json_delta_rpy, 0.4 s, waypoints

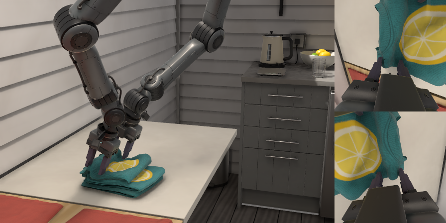R 397 -80 79, 37 -1 -93, 93 -1 37, 48. L 398 70 75, 38 -1 -93, -93 0 -38, 44. Base. Camera -414 1242 647, 41 -87 -26, -91 -42 -1

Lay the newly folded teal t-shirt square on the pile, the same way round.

{"right": {"position": {"x": -35.3, "y": 0.8, "z": 39.9}, "rotation": {"roll": 0.1, "pitch": 1.1, "yaw": 0.0}}, "left": {"position": {"x": -35.7, "y": 2.4, "z": 41.4}, "rotation": {"roll": -0.1, "pitch": 1.1, "yaw": 0.0}}, "base": {"forward": 0.0, "left": -0.1, "turn_left": 0.0}}
